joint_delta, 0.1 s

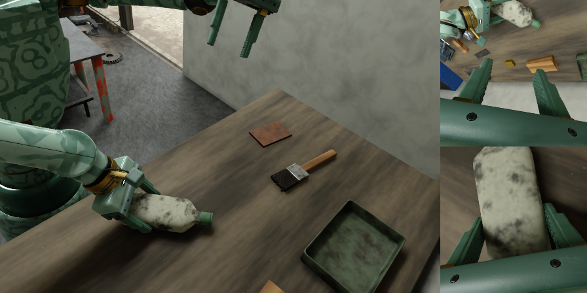R joints 109 -2 -130 81 -108 29 -127, 551 101 34, 36 43 -83, 64 -76 -12, 71. L joints 94 46 -40 76 153 -141 -131, 548 296 351, 17 -52 -84, 68 68 -28, 52. Torso joints 310. Camera 879 -91 604, -45 55 -70, 70 71 10

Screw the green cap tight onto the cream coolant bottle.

R476508517494470516495494 L500500500500500500500500
